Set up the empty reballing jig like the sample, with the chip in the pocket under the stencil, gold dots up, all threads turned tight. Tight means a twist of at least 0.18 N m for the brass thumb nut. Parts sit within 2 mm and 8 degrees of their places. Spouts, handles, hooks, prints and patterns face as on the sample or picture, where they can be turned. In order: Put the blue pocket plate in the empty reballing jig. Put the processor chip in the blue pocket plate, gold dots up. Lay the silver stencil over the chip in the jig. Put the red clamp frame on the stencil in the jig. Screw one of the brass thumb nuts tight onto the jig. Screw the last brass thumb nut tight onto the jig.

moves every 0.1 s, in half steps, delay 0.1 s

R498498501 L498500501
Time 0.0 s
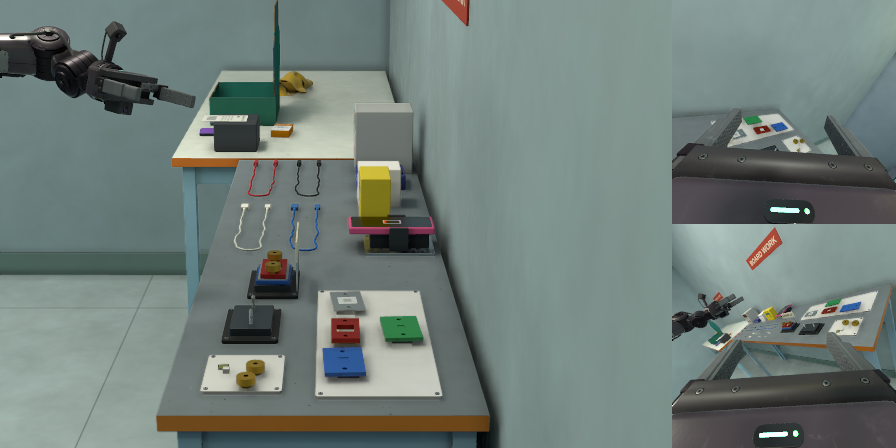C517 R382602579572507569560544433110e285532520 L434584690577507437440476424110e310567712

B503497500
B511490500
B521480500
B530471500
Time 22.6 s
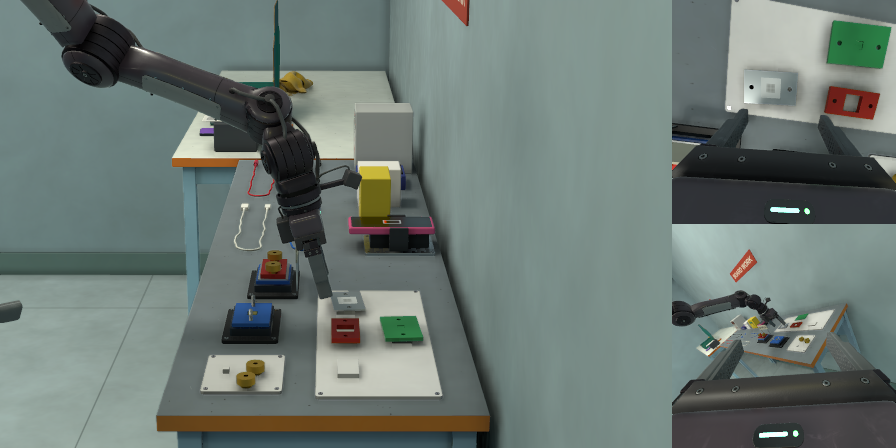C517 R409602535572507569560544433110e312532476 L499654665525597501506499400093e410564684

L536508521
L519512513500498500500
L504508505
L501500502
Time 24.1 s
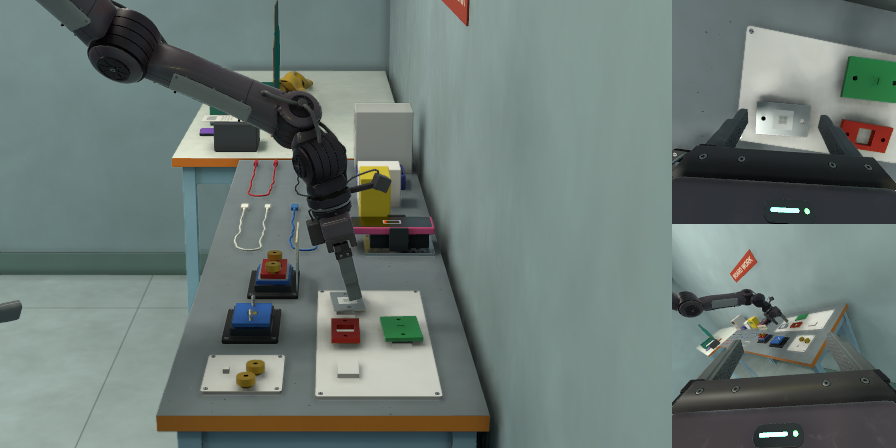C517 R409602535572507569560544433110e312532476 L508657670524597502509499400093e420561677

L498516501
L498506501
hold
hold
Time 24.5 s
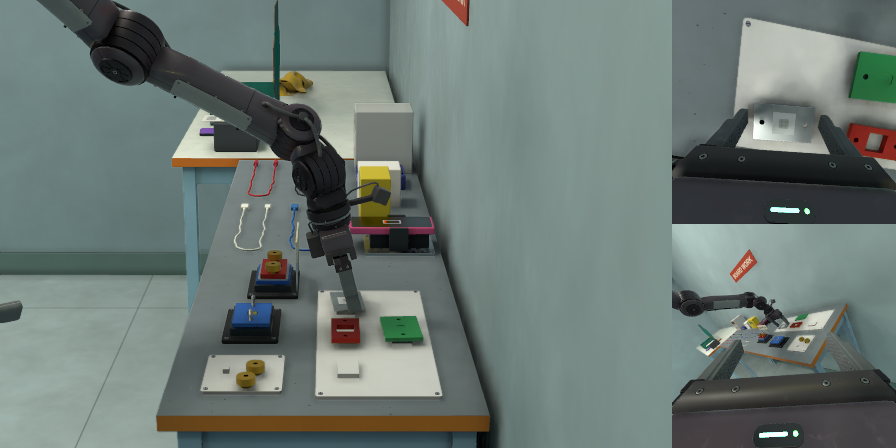C517 R409602535572507569560544433110e312532476 L508662670524597502509500400093e422561675

L498498501500500500495
hold
L497498499500500500495
hold
L496498502500500500495
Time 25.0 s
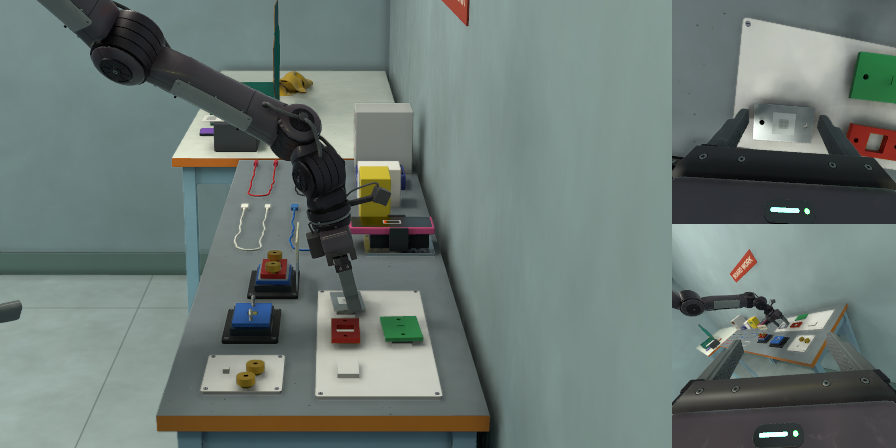C517 R409602535572507569560544433110e312532476 L508662670524597502509500400088e422561675

hold
L498498501499500498495
hold
L498498501500500500495
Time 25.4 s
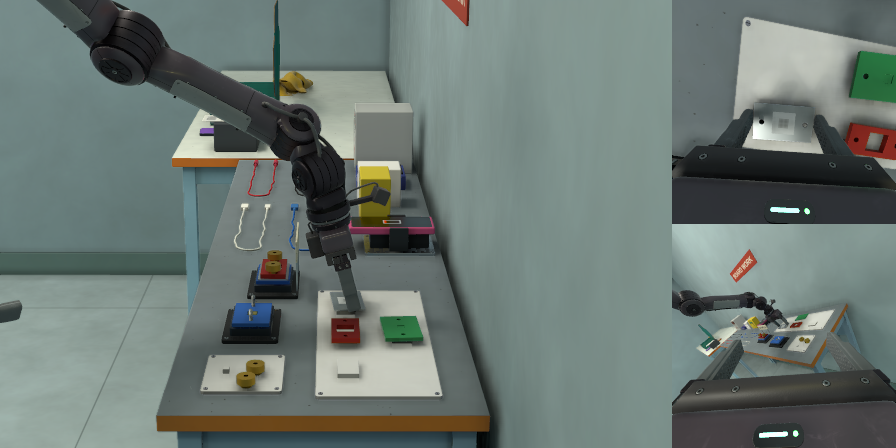C517 R409602535572507569560544433110e312532476 L508662670525597502509500400080e421562675

hold
L497496499500500500495
L497490499
L495480498500500500504
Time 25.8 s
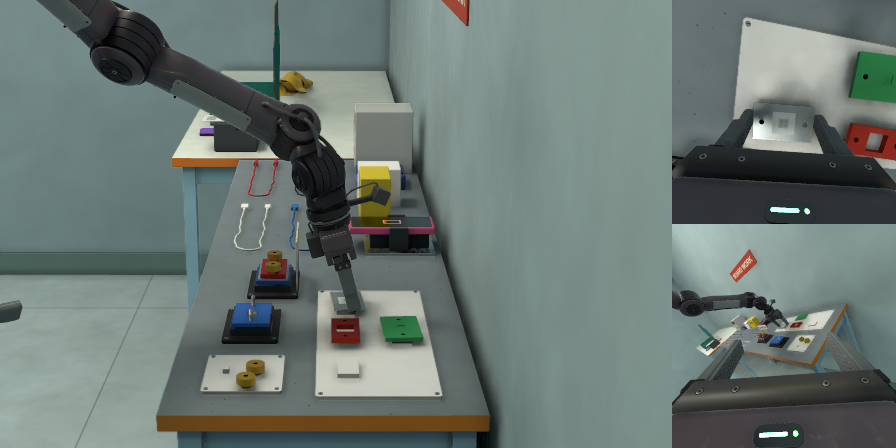C517 R409602535572507569560544433110e312532476 L508662670524597502509500400080e421562676

L481472491
L463468481500502500500
L440472470500504500500e442518537
L423480460500506500500
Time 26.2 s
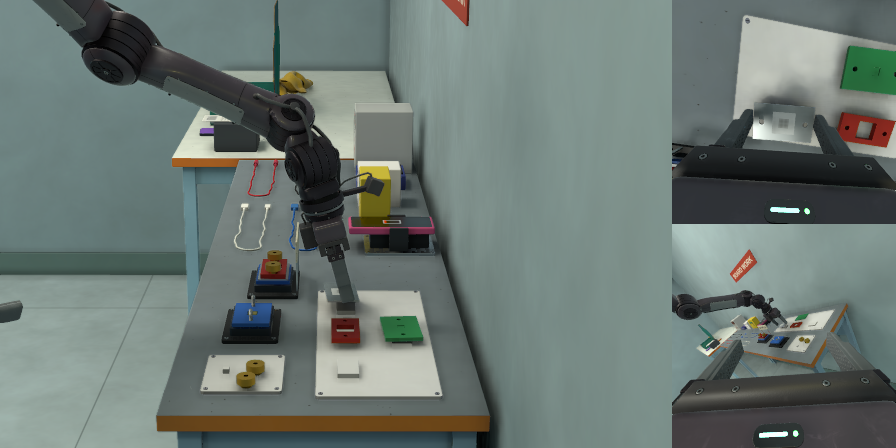C517 R409602535572507569560544433110e312532476 L503656667525597502508500400080e412564683

L412484454500506500500
L411484452498506501500
L415484452498506501500
L421486456500506500500
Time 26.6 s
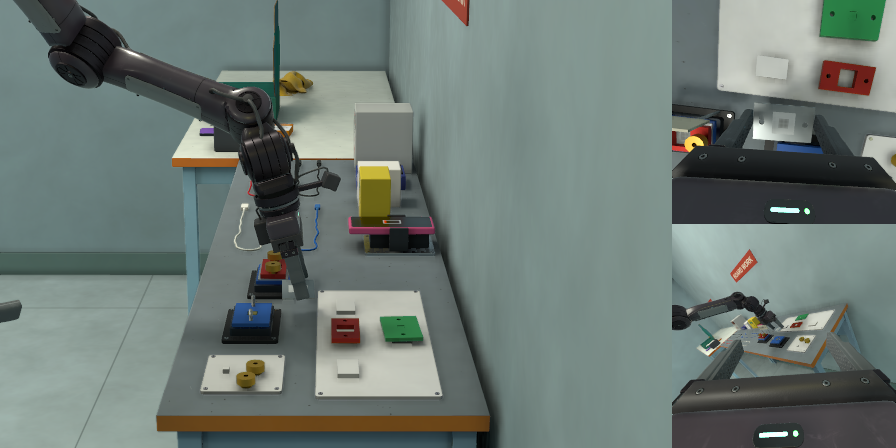C517 R409602535572507569560544433110e312532476 L484652657525597501503500400080e398565691

L436496465500504500500e462502513
L454504475e471504504
L475510487498502501500
L489512496
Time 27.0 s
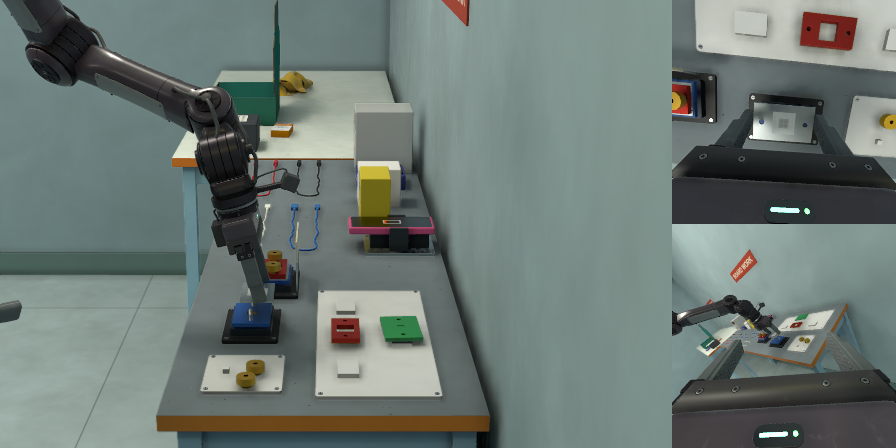C517 R409602534572507569560544433110e312532476 L472651650525597500501500400080e392565693

L496510500
hold
hold
hold
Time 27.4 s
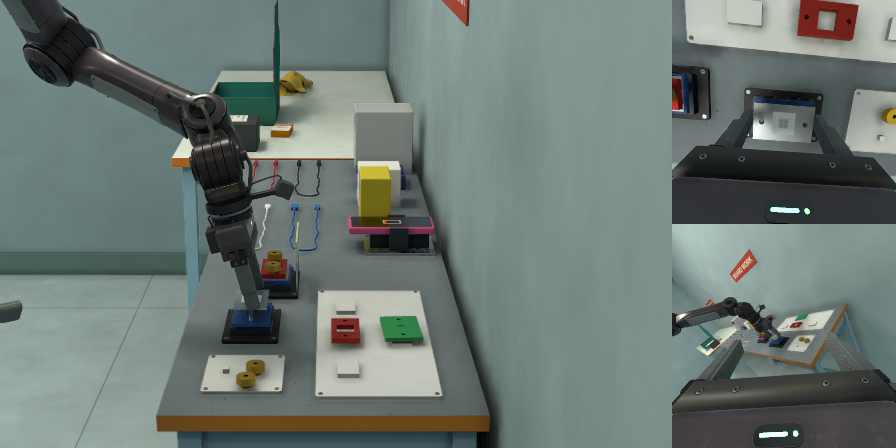C517 R409602535572507569560544433110e312532476 L471654650525597500500500400080e392565693

L499500503
L499502503
L499504503
L498508501
L498516501
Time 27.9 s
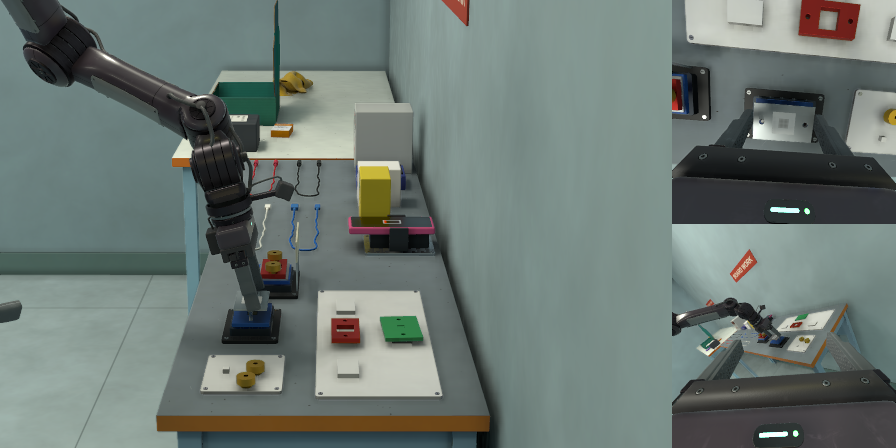C517 R409602535572507569560544433110e312532476 L471654650525597500500500400080e392565693

L498520501
L500516500
L498512501
hold
